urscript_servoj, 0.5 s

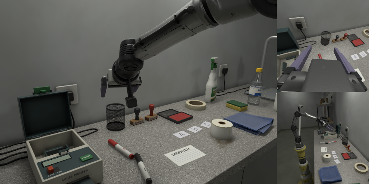R joints -10 -8 25 100 -62 28 79, 502 -12 213, 75 -29 -60, -36 -93 -1, 80. Camera -57 316 407, 77 -57 -28, -59 -81 2
servoj([-0.1731, -0.1364, 0.4322, 1.7454, -1.0802, 0.4834, 1.3856])
rq_move(0)

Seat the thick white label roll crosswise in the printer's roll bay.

servoj([0.0675, -0.2931, 0.5375, 1.8755, -1.1639, 0.4188, 1.4652])
